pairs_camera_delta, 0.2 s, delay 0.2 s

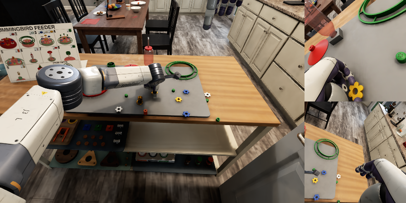R 139 -195 322, 0 69 72, 46 -64 62, 96, tips 15 -12 123, 21 106 124, 4 106 125, -13 107 122, -28 104 102. L 9 -44 777, -1 71 70, 13 70 -70, 16, tips 17 -22 107, 18 -61 108, 6 -45 65, -10 -42 58, -22 -41 52. Base. Head 2 46. Camera 541, 0 -69 -72

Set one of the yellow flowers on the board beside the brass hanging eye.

R: position x=+0 y=+0 z=+0 | L: position x=+0 y=+1 z=+1 grip=+2 thumb thumb_x=+0 thumb_y=+2 thumb_z=+0 index index_x=+0 index_y=-2 index_z=+0 middle middle_x=+0 middle_y=+0 middle_z=+0 ring ring_x=+0 ring_y=+0 ring_z=+0 little little_x=+1 little_y=+0 little_z=+1
